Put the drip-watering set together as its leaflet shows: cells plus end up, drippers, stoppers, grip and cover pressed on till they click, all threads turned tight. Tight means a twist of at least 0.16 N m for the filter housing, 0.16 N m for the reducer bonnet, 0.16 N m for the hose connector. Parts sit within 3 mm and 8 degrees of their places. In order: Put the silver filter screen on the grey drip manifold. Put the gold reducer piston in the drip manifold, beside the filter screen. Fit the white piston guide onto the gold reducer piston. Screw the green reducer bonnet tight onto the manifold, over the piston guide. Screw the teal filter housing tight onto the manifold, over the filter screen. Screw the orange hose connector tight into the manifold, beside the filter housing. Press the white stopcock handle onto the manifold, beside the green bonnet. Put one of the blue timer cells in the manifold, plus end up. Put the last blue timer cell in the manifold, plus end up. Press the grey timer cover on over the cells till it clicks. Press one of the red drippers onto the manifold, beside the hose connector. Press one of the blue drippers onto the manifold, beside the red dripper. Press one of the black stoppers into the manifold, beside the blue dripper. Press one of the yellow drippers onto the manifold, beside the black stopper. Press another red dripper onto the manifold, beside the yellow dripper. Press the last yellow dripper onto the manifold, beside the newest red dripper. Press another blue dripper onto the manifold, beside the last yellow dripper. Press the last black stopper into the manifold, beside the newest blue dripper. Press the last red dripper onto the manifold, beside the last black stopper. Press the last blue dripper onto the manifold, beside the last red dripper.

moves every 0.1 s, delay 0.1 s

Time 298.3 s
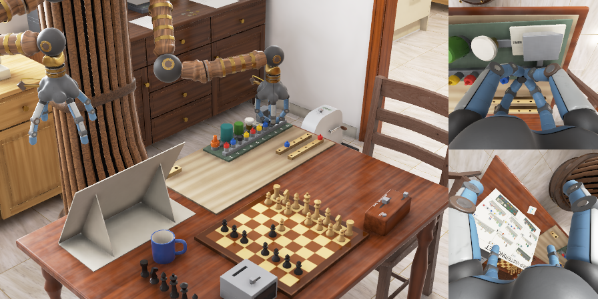C529 R368736705500600500570500571195t500390679i609500679m500609679r391500679e270677738 L543805848500600500500500600014t500513674i515505674m497480675r484500675e441738829

L499500501t500501500i500500501m500501500r501500500
L499499501i501500500m500499500r499500500
L499497501t500502500i502500500m501498500r499500500
L500489501i502500499r498500499
L502481500t500503499i503500499m501497499r498500499
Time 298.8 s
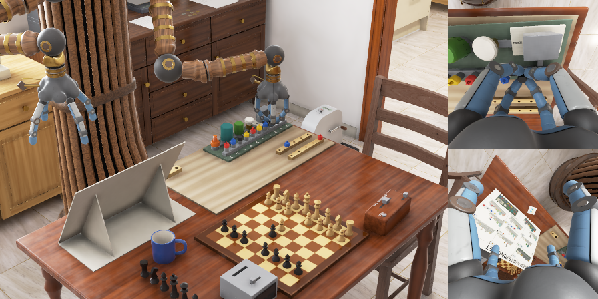C529 R368736705500600500570500571195t500390679i609500679m500609679r391500679e270677738 L543805848499600500501500600018t500515675i517506675m496477676r481500676e441738829

L509481497t500513502i512497502m501489501r488500501
L520487493t500518503i516496503m502485502r485500503e521489491
L534494486500499500500t500516504i515496504m502488503r486500504e532485490
L544499480i510497502m502495502e540482492
L549500479t500504502i505498502r495500502e543481495
